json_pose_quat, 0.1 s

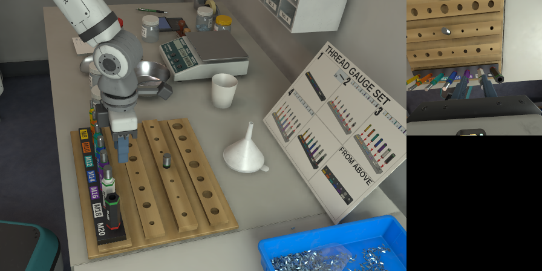R 545 -99 182, 0 0 -100, 37 -93 0, 34. Base. Camera 694 -756 782, 2 77 -63, 99 6 10
{"arm": {"position": [0.545, -0.099, 0.182], "rotation": [0.002, 0.982, 0.189, 0.001], "gripper": 0.034}, "base": [0.000, 0.000, 0.000]}

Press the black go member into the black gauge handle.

{"arm": {"position": [0.572, -0.060, 0.160], "rotation": [0.001, 0.982, 0.189, 0.001]}}
